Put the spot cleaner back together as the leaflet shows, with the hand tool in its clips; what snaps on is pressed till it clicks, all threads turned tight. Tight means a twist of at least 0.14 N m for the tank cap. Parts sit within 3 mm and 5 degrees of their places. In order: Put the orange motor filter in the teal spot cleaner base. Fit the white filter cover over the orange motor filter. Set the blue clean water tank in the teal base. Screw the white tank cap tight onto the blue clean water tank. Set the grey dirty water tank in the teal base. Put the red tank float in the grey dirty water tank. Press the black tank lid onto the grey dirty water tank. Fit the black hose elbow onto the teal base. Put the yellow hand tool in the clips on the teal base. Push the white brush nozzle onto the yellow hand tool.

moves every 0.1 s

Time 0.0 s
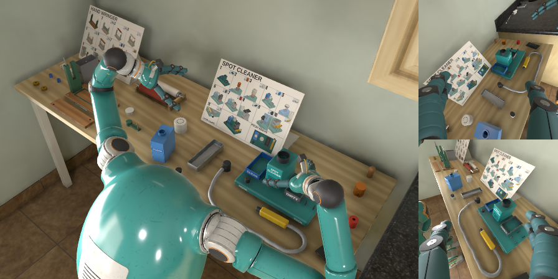C544 R558726450479558579594489533126t500425646i512574647m488574647e581758370 L473700524582556510490532406126t500575645i512426647m488426647e396723558

hold
R500496499e497494492 L499496499e496496497
R499489499501500500500e493482484 L499489498e489487494
R499484499e491476482 L499484498501500499500e486482492
R500487500e491478484 L499486500e487485493
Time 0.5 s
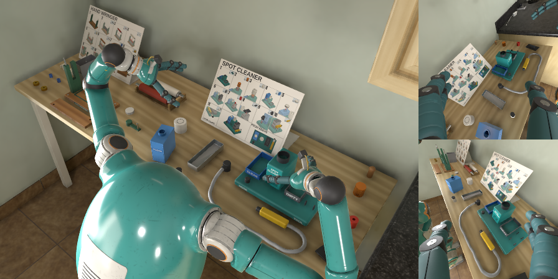C544 R558721450479557579593488534126t500425646i512574647m488574647e579752364 L472694523583555511491533406126t500575645i512426647m488426647e392718556

R501496501499500500500e494487489 L501495503499500501500e490492496
Re497496494 L502503503e495499498
R501501501
hold
L500499500
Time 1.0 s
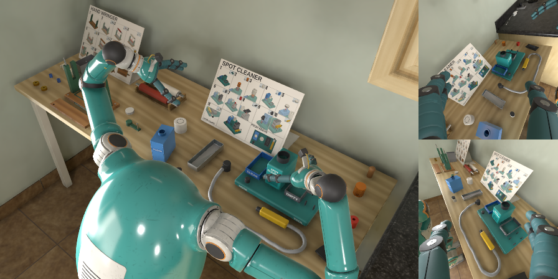C544 R558721450478558579593489534126t500425646i512574647m488574647e577748361 L472694524582556510490532406126t500575645i512426647m488426647e390716555

hold
R501499501
R503498503501501500500
R505497505503502499500
R509495508505502498500
R513493512506502497500
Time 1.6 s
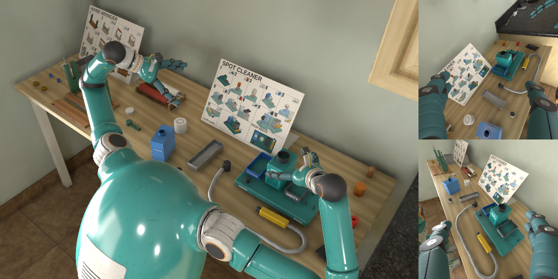C544 R561719452481554582594486531126t500425646i512574647m488574647e577748361 L473694524582556510490532406126t500575645i512426647m488426647e390716555

R517491514507503496500
R520489517509505494500
R524487519511506493500
R527485519512506492500
R531483520513507490500
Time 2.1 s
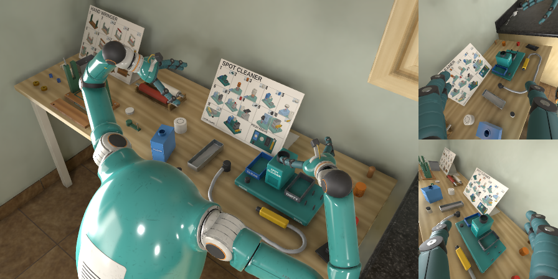C544 R571714461492543590594473521126t500425646i512574647m488574647e578748364 L473694524582556510490532406126t500575645i512426647m488426647e390716555

R535481521513508487500
R538480520513508485500
R539479519514509483500
R541478517514510481500
R541477515514511478500
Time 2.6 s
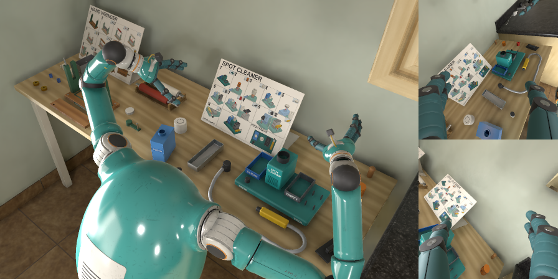C544 R595701473517515597581442495126t500425646i512574647m488574647e580748367 L473694524582556510490532406126t500575645i512426647m488426647e390716555

R539477514513511475500
R537477512511512472500e503499506
R534477510510512470500e503498506
R529477509509512468500e503500507
R522479509507511465500e504501510
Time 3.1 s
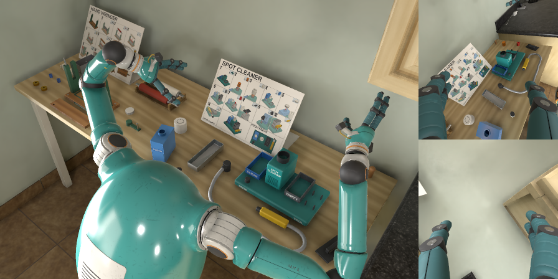C544 R615687479536480591536413467126t500425646i512574647m488574647e582748371 L473694524582556510490532406126t500575645i512426647m488426647e390716555

R514482510505511462500e504501510
R507487512503511460500e504500511
R497488514502509457500e504499511
R486490517499508454500i500507498
R478497519497507453500i500508497m500510497
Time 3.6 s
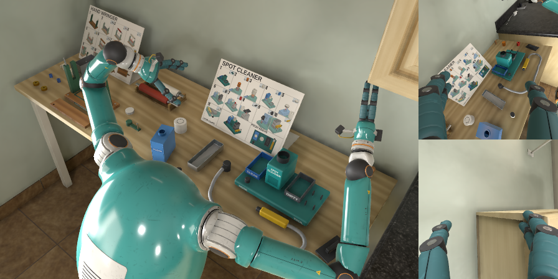C544 R618681487524451584459417464125t500425646i512571648m488563650e584748377 L473694524582556510490532406126t500575645i512426647m488426647e390716555

R474505521495506452500m500514495
R473517524494505451500i500500499m500508497e504494510
R471526524493504450500i500499500m500501499e504496512
R471532524492503449500e504494511
R472534522492502448500e504492511
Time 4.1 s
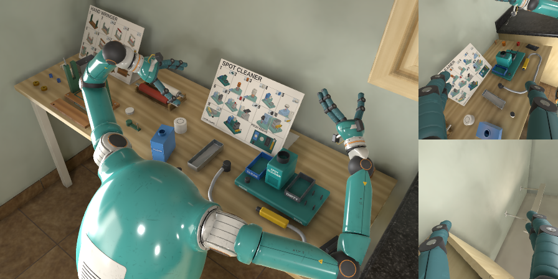C544 R601691500485457589404484476126t500425645i512575646m488575646e587746383 L473694524582556510490532406126t500575645i512426647m488426647e390716555

R476536520493501447500
R482538518493500446500
R489538515493500447500
R496536512493499447500
R504534508493498448500
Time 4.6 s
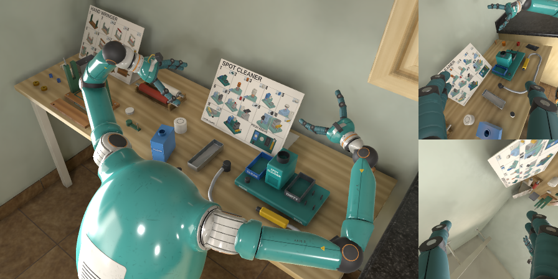C544 R592712509462500592435571473126t500425645i512575646m488574646e589739390 L473694524582556510490532406126t500575645i512426647m488426647e390716555

R511532505493497450500e503487513
R518529502492496452500
R523525499490496455500
R528521495489496457500
R532518492488495461500
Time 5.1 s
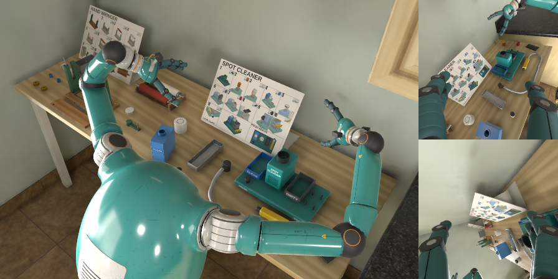C544 R601727510473542587508591458126t500425645i512575646m488574646e590731396 L473694524582556510490532406126t500575645i512426647m488426647e390716555

R534514489487495464500
R534510487487496467500
R534506484486496470500
R532502483486497474500
R530499482486498477500
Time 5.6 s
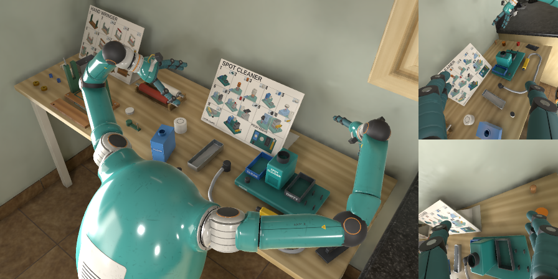C544 R620734502503571570562554443126t500425645i512575646m488574646e590723400 L473694524582556510490532406126t500575645i512426647m488426647e390716555

R527498482487498480500
R525496483488498482500e500494506
R522495484488499485500
R518495485490500488500
R515495486492500490500
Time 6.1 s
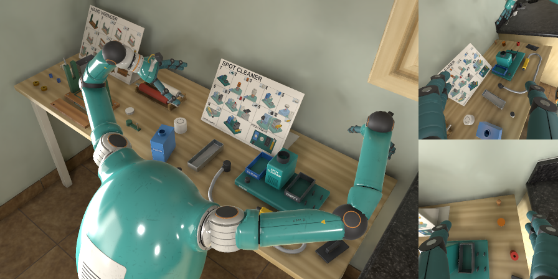C544 R636732491529581551576513437126t500425645i512575646m488574646e590719402 L473694524582556510490532406126t500575645i512426647m488426647e390716555

R512496489493500492500
R509497492494500495500
R505498495497500497500
R502499498499500498500
hold
